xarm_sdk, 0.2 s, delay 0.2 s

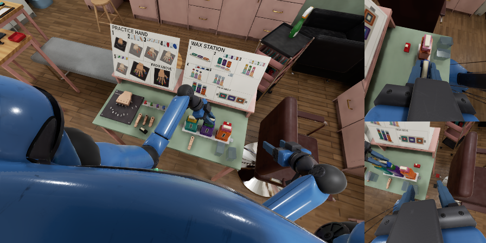R 395 -271 301, 62 25 -74, 38 -93 0, 60. L 494 -8 180, 0 -64 -76, -100 0 0, 25. Base. Camera 90 19 902, 43 14 -89, 31 -95 0
right.set_servo_cartesian([395.3, -271.0, 300.5, 179.7, -41.9, 22.5])
right.set_gripper_position(538)
left.set_servo_cartesian([494.3, -8.0, 180.0, 179.9, -40.1, -89.9])
left.set_gripper_position(225)
base.move(0.0, 0.0, 0.0)

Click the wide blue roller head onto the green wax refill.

left.set_servo_cartesian([494.6, -8.1, 165.7, 179.4, -39.9, -89.2])
left.set_gripper_position(0)
base.move(0.2, -0.1, 0.0)
